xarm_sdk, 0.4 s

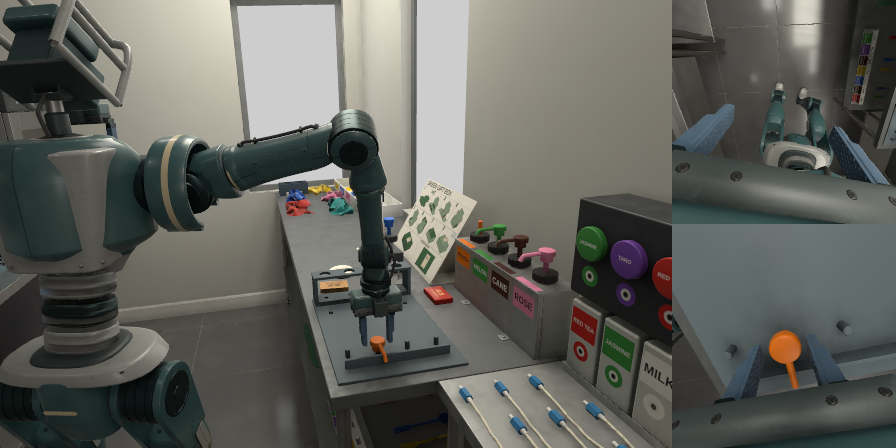R 173 -564 48, 0 0 -100, 26 -97 0, 50. L 322 144 487, 0 0 -100, 0 -100 0, 110. Base. Camera -737 -567 595, 96 9 -28, 8 -100 -5
right.set_servo_cartesian([172.6, -564.3, 47.9, 180.0, 0.0, 15.1])
right.set_gripper_position(385)
left.set_servo_cartesian([321.8, 144.1, 487.4, 180.0, 0.0, 0.0])
left.set_gripper_position(850)
base.move(0.0, 0.0, 0.0)

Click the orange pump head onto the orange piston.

right.set_servo_cartesian([173.2, -565.2, 42.0, 179.9, 0.0, 15.0])
base.move(0.1, -0.1, 0.0)
